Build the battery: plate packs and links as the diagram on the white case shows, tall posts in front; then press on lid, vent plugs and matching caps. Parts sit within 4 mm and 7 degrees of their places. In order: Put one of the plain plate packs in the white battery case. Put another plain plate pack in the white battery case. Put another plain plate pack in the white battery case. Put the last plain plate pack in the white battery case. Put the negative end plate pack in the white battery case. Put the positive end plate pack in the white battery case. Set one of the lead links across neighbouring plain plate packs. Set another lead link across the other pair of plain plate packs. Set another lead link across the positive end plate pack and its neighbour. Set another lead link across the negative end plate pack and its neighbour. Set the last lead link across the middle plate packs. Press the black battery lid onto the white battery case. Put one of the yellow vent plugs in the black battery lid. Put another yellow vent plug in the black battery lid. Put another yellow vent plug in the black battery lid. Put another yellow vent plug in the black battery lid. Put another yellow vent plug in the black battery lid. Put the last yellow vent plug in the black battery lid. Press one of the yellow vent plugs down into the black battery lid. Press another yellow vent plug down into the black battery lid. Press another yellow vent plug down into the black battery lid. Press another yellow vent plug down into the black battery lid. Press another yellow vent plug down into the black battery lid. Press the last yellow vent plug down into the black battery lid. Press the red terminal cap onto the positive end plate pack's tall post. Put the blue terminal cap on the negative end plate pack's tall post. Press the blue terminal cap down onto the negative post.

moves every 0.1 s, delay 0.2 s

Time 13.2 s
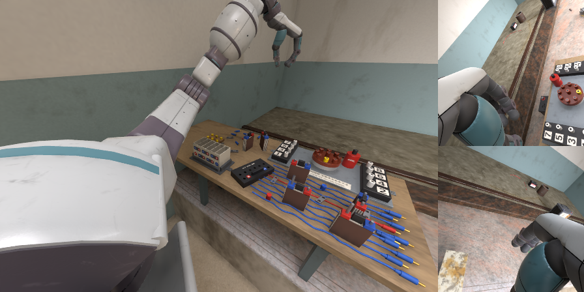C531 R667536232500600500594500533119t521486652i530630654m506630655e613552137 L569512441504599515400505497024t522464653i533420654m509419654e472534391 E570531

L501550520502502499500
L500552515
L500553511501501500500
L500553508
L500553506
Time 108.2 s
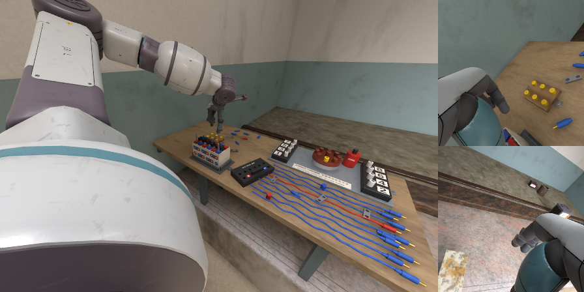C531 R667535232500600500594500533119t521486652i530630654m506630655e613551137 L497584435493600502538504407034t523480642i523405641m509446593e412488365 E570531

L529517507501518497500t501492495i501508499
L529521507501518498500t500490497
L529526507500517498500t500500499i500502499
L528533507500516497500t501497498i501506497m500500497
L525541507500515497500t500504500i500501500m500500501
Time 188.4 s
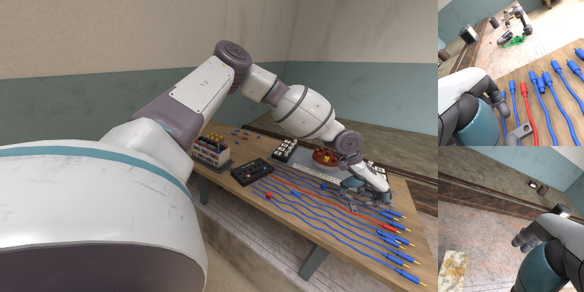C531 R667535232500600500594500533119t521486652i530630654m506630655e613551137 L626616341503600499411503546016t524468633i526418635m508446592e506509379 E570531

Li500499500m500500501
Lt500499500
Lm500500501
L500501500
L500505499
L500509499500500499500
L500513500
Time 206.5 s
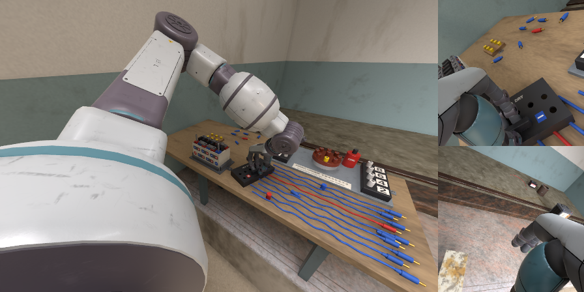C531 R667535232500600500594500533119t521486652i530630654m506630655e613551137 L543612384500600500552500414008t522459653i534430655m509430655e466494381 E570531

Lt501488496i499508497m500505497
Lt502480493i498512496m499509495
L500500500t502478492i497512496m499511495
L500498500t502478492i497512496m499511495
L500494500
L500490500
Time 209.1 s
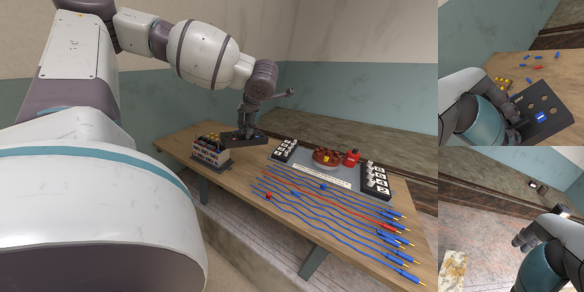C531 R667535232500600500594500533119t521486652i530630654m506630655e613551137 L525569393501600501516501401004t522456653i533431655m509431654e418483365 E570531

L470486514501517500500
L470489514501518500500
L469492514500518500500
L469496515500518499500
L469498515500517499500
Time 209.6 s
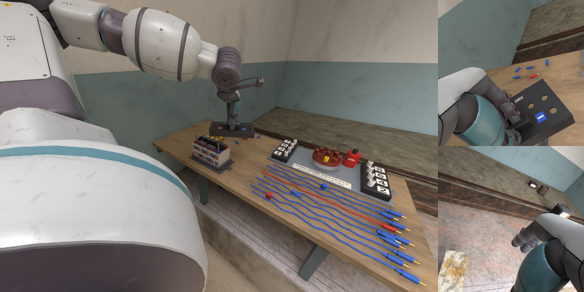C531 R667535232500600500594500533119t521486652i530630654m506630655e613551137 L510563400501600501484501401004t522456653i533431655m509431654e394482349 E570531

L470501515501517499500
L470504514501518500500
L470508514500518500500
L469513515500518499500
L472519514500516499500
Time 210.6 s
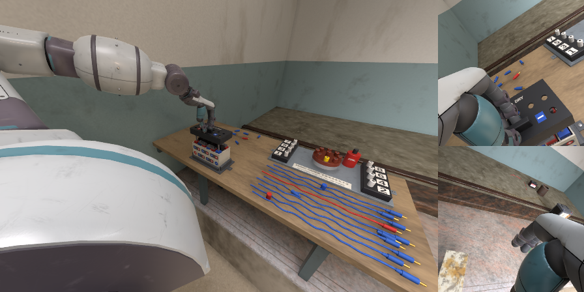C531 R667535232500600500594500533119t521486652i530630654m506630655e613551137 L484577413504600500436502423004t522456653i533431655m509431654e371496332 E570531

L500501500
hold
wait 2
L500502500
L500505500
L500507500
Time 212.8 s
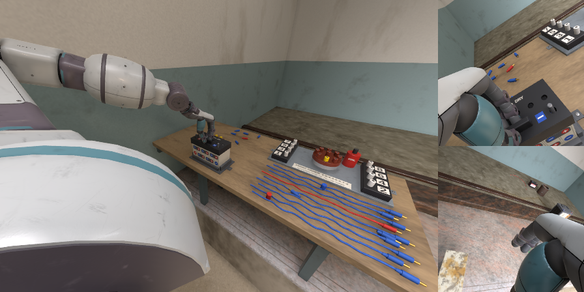C531 R667535232500600500594500533119t521486652i530630654m506630655e613551137 L484588413504600500436502423004t522456653i533431655m509431654e372498336 E570531

L501509501495501503500
L501512501495500504500
L500515501
L500518500
L499520499498500502500
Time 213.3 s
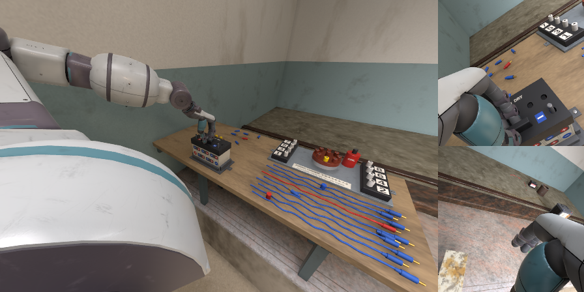C531 R667535232500600500594500533119t521486652i530630654m506630655e613551138 L484589414500600495436497423005t521457653i533433654m509433654e374498340 E570531

hold
L499521500
hold
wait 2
L499517499499500502500
L499513499500500501500
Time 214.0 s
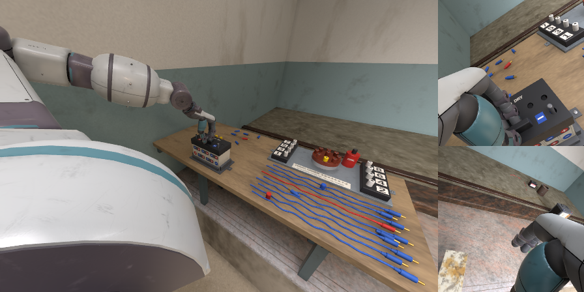C531 R667535232500600500594500533119t521486652i530630654m506630655e613551139 L485589414501600495436497423004t521458653i533433654m509433653e375498340 E570531

L498508499501501500500
L498503499502500499500
L499499499502500498500
L499497499502500498500
L499497499
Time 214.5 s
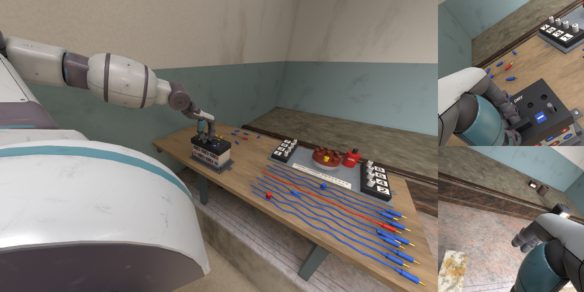C531 R667535232500600500594500533119t521486652i530630654m506630655e613551137 L484589413503600499436501423004t521457653i533432655m509432654e373498336 E570531

hold
L500497500
Li498512495
Lt502483495i498509497m499508496
Lt500494499i499503499m500503499
Lt499500500i500499500m500499500
Lt500500499
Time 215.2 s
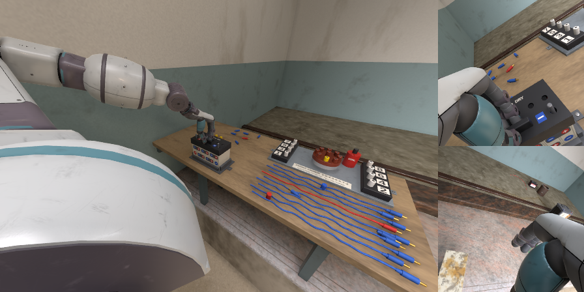C531 R667535232500600500594500533119t521486652i530630654m506630655e613551137 L484589413504600500436503423005t522457653i533431655m509431654e372498336 E570531

Lt500500499i500499499m500499499
Lt500500499i500499500
Lt500502500i500497500m500497500
Lt500507500i500491500m500491500
Lt500509500i500490500m500490500
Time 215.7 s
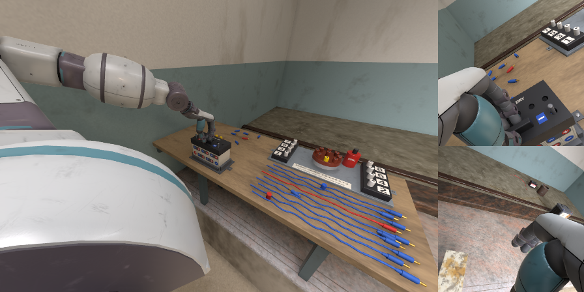C531 R667535232500600500594500533119t521486652i530630654m506630655e613551137 L484588413504600500436503423011t521460653i534428655m509428654e372498336 E570531

Lt500506500i500493500m500493500
Lt500501500
Lt500498501
L500500500
L500496500
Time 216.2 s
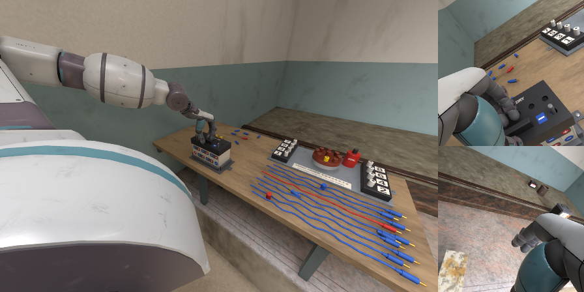C531 R667535232500600500594500533119t521486652i530630654m506630655e613551137 L484588413504600500436503423026t521466653i534420655m509420654e372498336 E570531

L500491500t500499500
L500485499
L500482501
L500484510500497500500e501499501
L501489521500494500500e506500509
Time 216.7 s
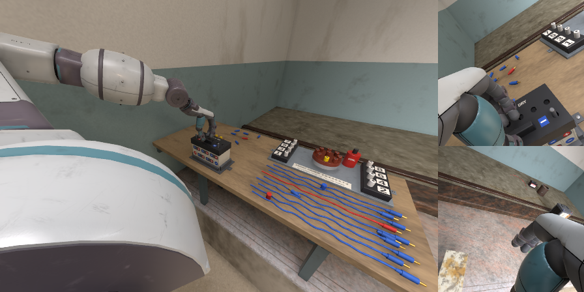C531 R667535232500600500594500533119t521486652i530630654m506630655e613551137 L484583413504600500436503423024t521464654i534420655m509420654e372496334 E570531

L502495532500490501500e512500517
L503498540500488501500
L503500546500487501500
L503501549500486501500
L502504549501485501500
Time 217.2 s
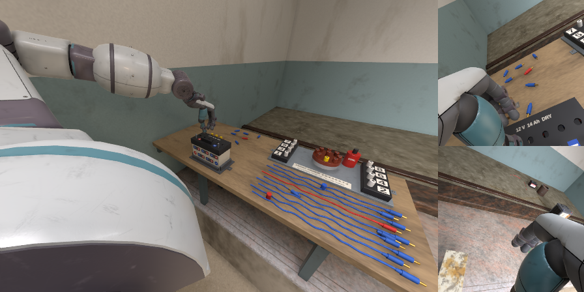C531 R667535232500600500594500533119t521486652i530630654m506630655e613551137 L485579429503600500450501413024t521464653i534420655m509420654e378496343 E570531

L502506550501484501500e523510530
L503507550501485501500
L503510550501485501500
L502513549501485501500
L502515548501485501500
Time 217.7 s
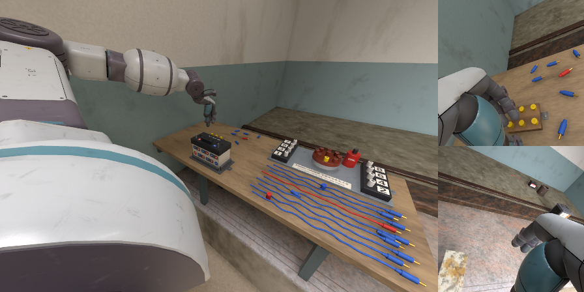C531 R667535232500600500594500533119t521486652i530630654m506630655e613551137 L486583455502600500474500403024t521464653i534420655m509420654e391501358 E570531

L502518547501486501500
L502523545501487501500
L502529542501488501500
L502533536501489501500
L502534526501492501500
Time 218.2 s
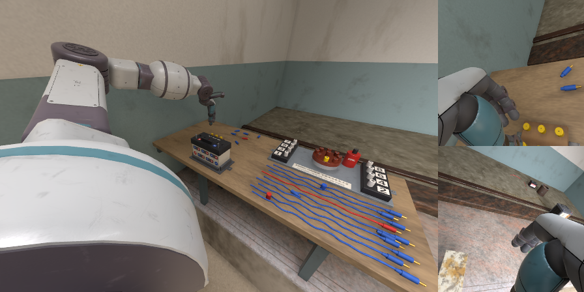C531 R667535232500600500594500533119t521486652i530630654m506630655e613551137 L488595480501600499500499400024t521464653i534420655m509420654e406513373 E570531

L501531516501495501500
L500525508
L500517503
L499508501501499500500
L499503500
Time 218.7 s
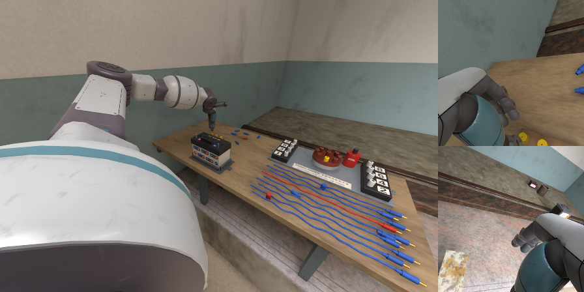C531 R667535232500600500594500533119t521486652i530630654m506630655e613551137 L488607486500600499506499400024t521464653i534420655m509420654e413521379 E570531

hold
hold
L500504500t500499500i500501500m500501500
L500508500
L500512500
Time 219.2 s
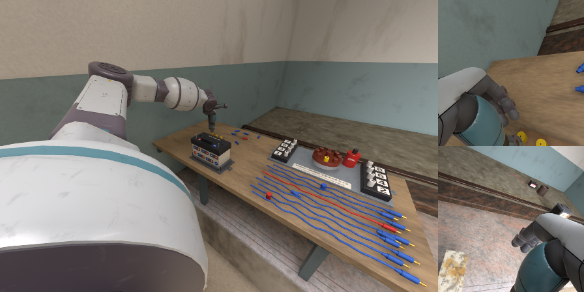C531 R667535232500600500594500533119t521486652i530630654m506630655e613551137 L488608486500600500507500400024t521464653i534420655m509420654e413522379 E570531

L500514501500501501500
L501514500
L501512500
L500509500
L500506500
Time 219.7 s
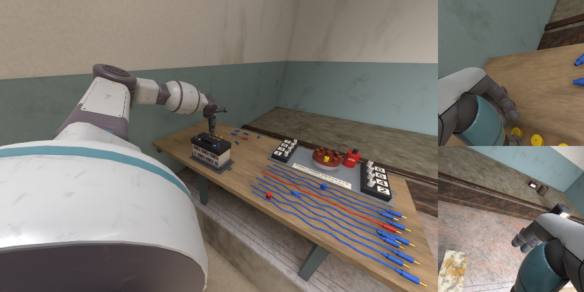C531 R667535232500600500594500533119t521486652i530630654m506630655e613551137 L488615486499600500506500400022t521463653i534421655m509421654e414523380 E570531

L500503500
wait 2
Lt500496500i500504500m500503500
Lt500495500i500505500m500504500
Lt500494500i500506500m500505500
Lt500494500i500506500m500505500
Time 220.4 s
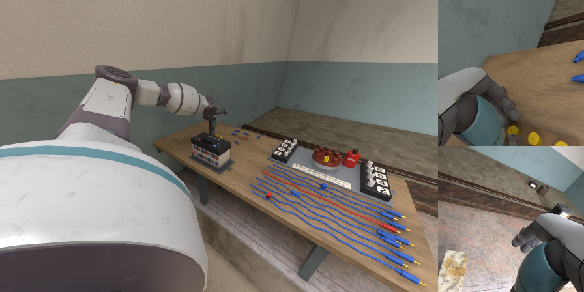C531 R667535232500600500594500533119t521486652i530630654m506630655e613551137 L488616487499600500507500400020t521462654i534422655m509422654e415524380 E570531

Lt500500499i500506500m500505500
Li500506500m500505500
Lt500501499i500506499m500505500
Lt500496499i500501499m500500499
Lt501489498i499502499m500501499
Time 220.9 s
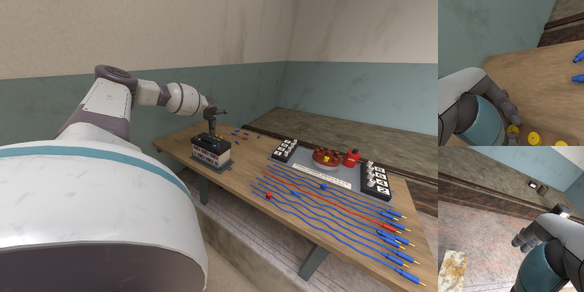C531 R667535232500600500594500533119t521486652i530630654m506630655e613551137 L488616487499600500507500400010t521461653i534431655m509429655e415524380 E570531

Lt502483496i499503499m499503498
L500499500i498506498m499506498
L500498500t501486496i498507497m499507497
L500495501
L500492501
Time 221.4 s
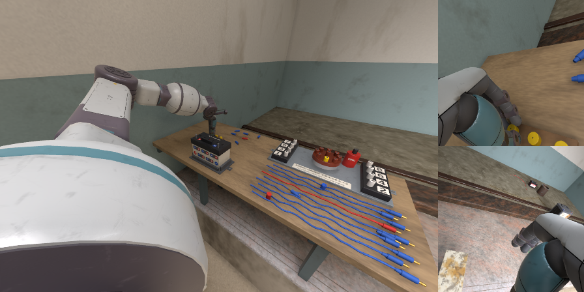C531 R667535232500600500594500533119t521486652i530630654m506630655e613551137 L488616486499600500507500400006t522457653i533431655m508429654e415524380 E570531

L499486499e495498497
L499479497500499500500
L498471493500497500500
L497465486500494500500
L495463476500490500500
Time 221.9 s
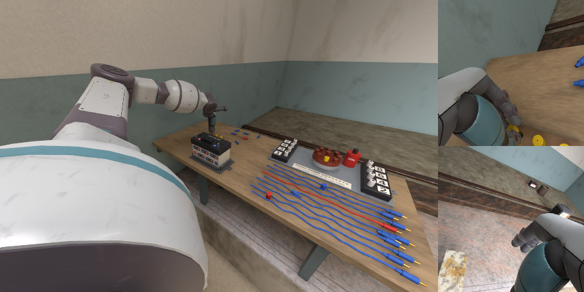C531 R667535232500600500594500533119t521486652i530630654m506630655e613551137 L488607485499600500508500400006t521457653i533431654m508429654e412521378 E570531

L493465467501486500500
L491470462501484500500
L490476459500483500500
L490481459499483500500e487483487
L490486459499482501500e490486489
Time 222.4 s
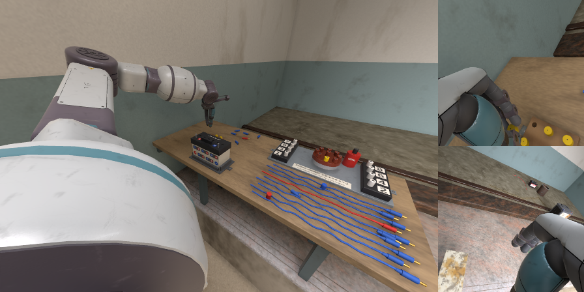C531 R667535232500600500594500533119t521486652i530630654m506630655e613551138 L484592471500600502529502404006t521457653i533431654m508429654e405509371 E570531

L490489459500482501500e492487490
L490492458500482501500
L491493458500483501500
L491495458499483501500
L491496462499484501500
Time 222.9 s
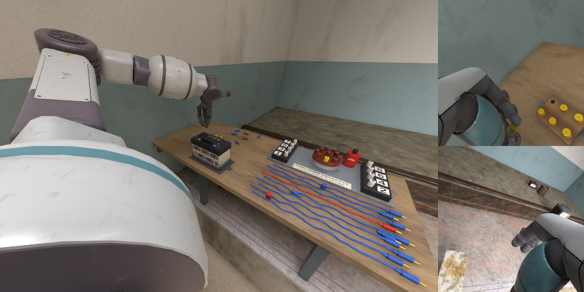C531 R667535232500600500594500533119t521486652i530630654m506630655e613551137 L479585450499600504557503418006t521457653i533431654m508429654e400501365 E570531

L492497467499486501500
L494499474499489501500
L496500482499492501500t500487496
L497501489499495500500
L499501495499497500500
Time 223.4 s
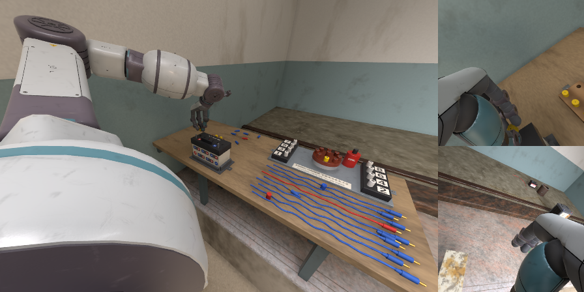C531 R667535232500600500594500533119t521486652i530630654m506630655e613551137 L475583433498600504575504434006t521457653i533431654m508429654e398498362 E570531

hold
hold
hold
L501503500499500501500
L502506500
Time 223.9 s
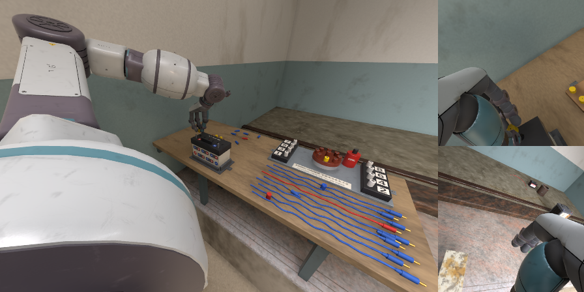C531 R667535232500600500594500533119t521486652i530630654m506630655e613551137 L474583431498600503577504437006t521457653i533432654m508429654e398498362 E570531

L503509500499500501500
L502509501
L501508500
L500506500
L500505500
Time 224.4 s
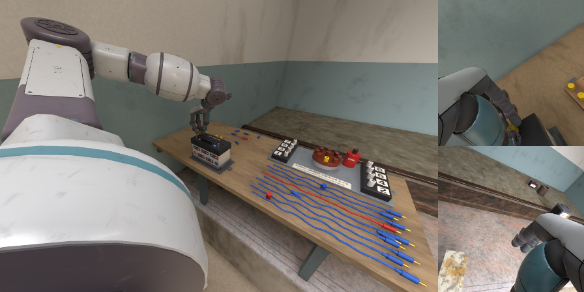C531 R667535232500600500594500533119t521486652i530630654m506630655e613551137 L475587431496600502577504437006t521457653i533432654m508429654e400499364 E570531

L500504500
L500503500
L500502500
hold
hold
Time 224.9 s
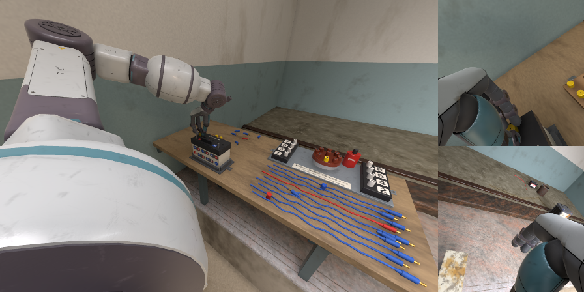C531 R667535232500600500594500533119t521486652i530630654m506630655e613551137 L475589431496600502577504437006t521457653i533432654m508429654e400500364 E570531

Lt500494498i500503499m500504498
Lt499500500i500501500m500501500
Lt500501500i500499500m500499500
hold
Lt500501500i500499500m500499500
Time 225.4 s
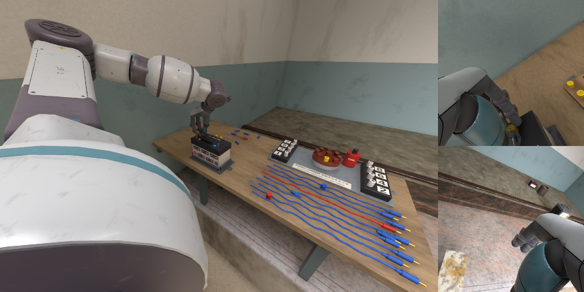C531 R667535232500600500594500533119t521486652i530630654m506630655e613551137 L475589431496600502577504437008t521458653i534431655m508429654e400500364 E570531

Li500498500m500499500
Lt500504500i500496500m500497500
Li499496500m500496500
Lt500504500
Lt500504500i499500500m500499500
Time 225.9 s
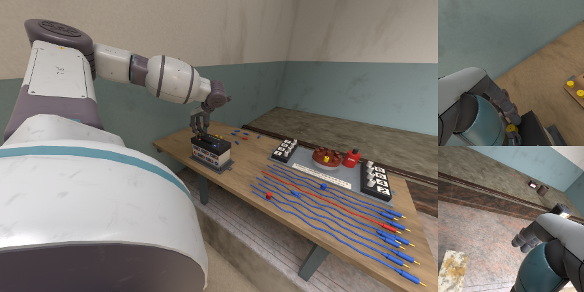C531 R667535232500600500594500533119t521486652i530630654m506630655e613551137 L475589431496600502577504437012t521459653i534428654m508426654e400500364 E570531

Li500501500m500501500
L502500499
L502498499t501503501
L500496500t501500501i501497500m500499500
L498493501t500497501e497501498
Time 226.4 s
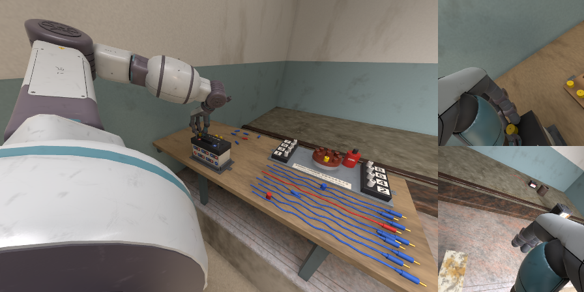C531 R667535232500600500594500533119t521486652i530630654m506630655e613551137 L475589431496600502577504437017t521463653i533427655m508425654e400500365 E570531

L498490501
L500488504500502500500t500498500
L501489510500506500500m501500500
L502492518500509500500
L503495525500512499500
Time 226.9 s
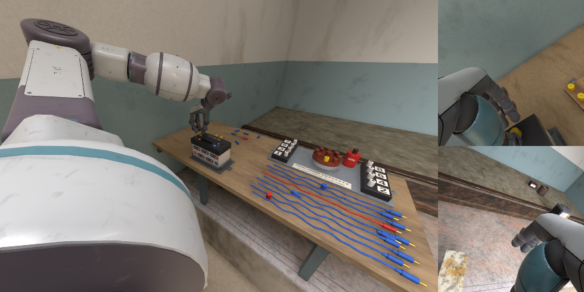C531 R667535232500600500594500533119t521486652i530630654m506630655e613551137 L475584432496600502576504435016t521461653i534424655m508424654e399499363 E570531

L503498530500515499500
L503501533500516499500
L504503534500517499500
L504505534500517499500
L504507534500517499500
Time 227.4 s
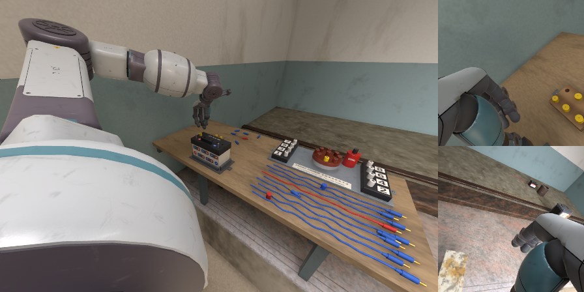C531 R667535232500600500594500533119t521486652i530630654m506630655e613551137 L477583446497600501558503419016t521461653i534424655m509424654e399500364 E570531

L504509534500517499500
L503513535500517499500
L504516535500517498500
L504523534500517498500
L504530533501517499500
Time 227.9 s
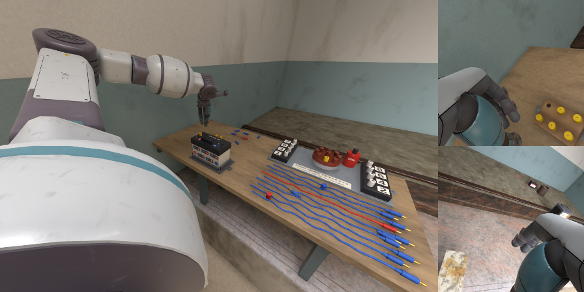C531 R667535232500600500594500533119t521486652i530630654m506630655e613551137 L479588464498600500532500405016t521461653i534424655m509424654e401506368 E570531

L503534528501514499500
L502534519501510499500
L501530510
L500522504501502500500
L501513501
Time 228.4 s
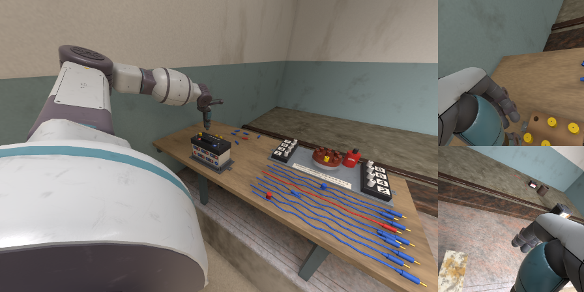C531 R667535232500600500594500533119t521486652i530630654m506630655e613551137 L481603477500600499508499400017t521461653i534424655m509424654e405513372 E570531

L500506500
hold
hold
hold
L500504500t500503500i500497500m500497500
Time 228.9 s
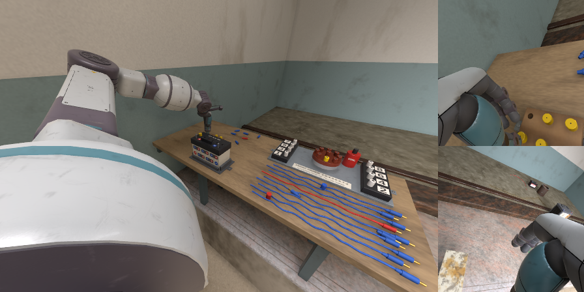C531 R667535232500600500594500533119t521486652i530630654m506630655e613551137 L481608478500600500507500400017t521461653i534424655m509424654e406514373 E570531

L500508501e499506501
L500512501t500502500
L500514501
L499514500
L500512500
L500508500
